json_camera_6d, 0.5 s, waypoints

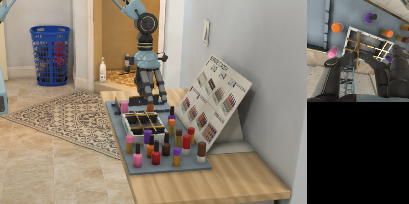R -35 -31 1812, -2 97 25, 48 23 -85, 0, tips 0 -12 175, 30 104 173, 0 10 177, -30 108 170. Camera 738, 4 -94 -34
{"arm": {"position": [-0.035, -0.031, 1.812], "rotation": [0.876, -0.099, 0.472, 0.481, 0.227, -0.847], "gripper": 0.000, "thumb": [0.000, -0.012, 0.175], "index": [0.030, 0.104, 0.173], "middle": [0.000, 0.010, 0.177], "ring": [-0.030, 0.108, 0.170]}}

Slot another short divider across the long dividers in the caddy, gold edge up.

{"arm": {"position": [-0.037, 0.017, 1.783], "rotation": [0.975, 0.005, 0.223, 0.215, 0.242, -0.946], "gripper": 0.000, "thumb": [0.000, -0.002, 0.171], "index": [0.030, 0.103, 0.173], "middle": [0.000, -0.005, 0.170], "ring": [-0.030, 0.108, 0.170]}}
